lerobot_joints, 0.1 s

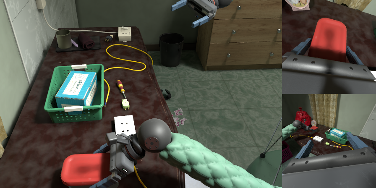R joints 36 70 -42 142 17 -35 -135, 650 -211 1047, 83 53 -15, 56 -79 25, 110. L joints 32 25 -20 94 -164 67 22, 969 299 802, 78 0 -63, 0 -100 0, 110. Torso joints 607. Camera 867 799 1454, -4 -79 -61, -100 5 0
{"right_j1.pos": 35.7, "right_j2.pos": 70.3, "right_j3.pos": -41.6, "right_j4.pos": 141.7, "right_j5.pos": 16.9, "right_j6.pos": -35.2, "right_j7.pos": -135.2, "right_grip.pos": 100, "left_j1.pos": 31.9, "left_j2.pos": 24.8, "left_j3.pos": -20.4, "left_j4.pos": 94.0, "left_j5.pos": -163.9, "left_j6.pos": 66.9, "left_j7.pos": 21.9, "left_grip.pos": 100, "t1.pos": 607.4}

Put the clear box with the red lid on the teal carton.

{"right_j1.pos": 35.7, "right_j2.pos": 70.3, "right_j3.pos": -41.6, "right_j4.pos": 141.7, "right_j5.pos": 16.9, "right_j6.pos": -35.2, "right_j7.pos": -135.3, "right_grip.pos": 100, "left_j1.pos": 31.9, "left_j2.pos": 24.8, "left_j3.pos": -20.4, "left_j4.pos": 94.0, "left_j5.pos": -163.9, "left_j6.pos": 66.9, "left_j7.pos": 21.9, "left_grip.pos": 86, "t1.pos": 607.4}
